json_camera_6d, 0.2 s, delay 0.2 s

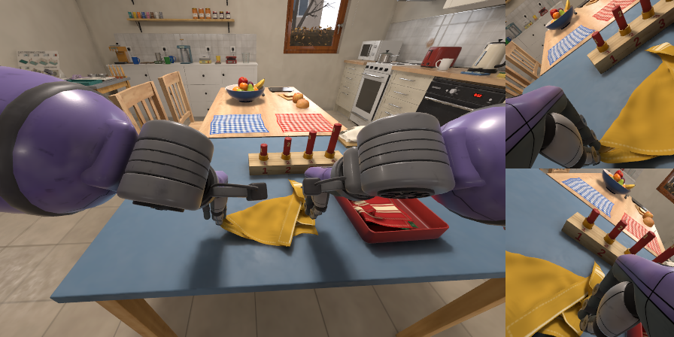R 125 89 372, 0 81 58, -5 -58 81, 0, tips 13 38 124, 21 47 124, 4 49 125, -12 50 121. L -67 96 363, 0 81 59, 6 59 -81, 0, tips 13 -37 125, 20 -49 125, 4 -46 124, -13 -47 122. Base. Camera 337, 0 -82 -57
{"right": {"position": [0.125, 0.089, 0.372], "rotation": [-0.999, 0.028, -0.041, -0.050, -0.579, 0.814], "gripper": 0.000, "thumb": [0.013, 0.038, 0.124], "index": [0.021, 0.047, 0.124], "middle": [0.004, 0.049, 0.125], "ring": [-0.012, 0.050, 0.121]}, "left": {"position": [-0.067, 0.096, 0.363], "rotation": [0.998, -0.033, 0.048, 0.058, 0.586, -0.808], "gripper": 0.000, "thumb": [0.013, -0.037, 0.125], "index": [0.020, -0.049, 0.125], "middle": [0.004, -0.046, 0.124], "ring": [-0.013, -0.047, 0.122]}, "base": [0.000, 0.000, 0.000]}

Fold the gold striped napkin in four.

{"right": {"position": [0.125, 0.091, 0.375], "rotation": [-0.999, 0.028, -0.042, -0.050, -0.572, 0.819], "gripper": 0.004, "thumb": [0.014, 0.033, 0.124], "index": [0.022, 0.058, 0.126], "middle": [0.004, 0.059, 0.126], "ring": [-0.013, 0.058, 0.122]}, "left": {"position": [-0.067, 0.096, 0.363], "rotation": [0.998, -0.033, 0.048, 0.058, 0.585, -0.809], "gripper": 0.000, "thumb": [0.016, -0.056, 0.119], "index": [0.019, -0.039, 0.121], "middle": [0.004, -0.045, 0.124], "ring": [-0.013, -0.047, 0.122]}, "base": [0.000, 0.000, 0.000]}
